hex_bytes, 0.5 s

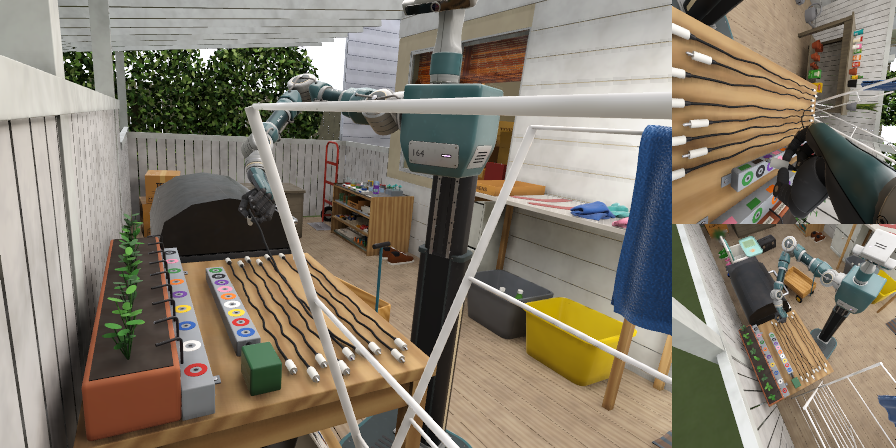R -215 271 1044, -47 77 -44, 85 25 -46, 2, tips 17 35 106, 18 58 108, 6 45 62, -10 43 56, -22 42 51. Base. Camera 421, 2 25 97, 100 -6 0

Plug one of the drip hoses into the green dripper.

6387648A7997630B99FFF800800800800800800800800800800800800800800800800800800
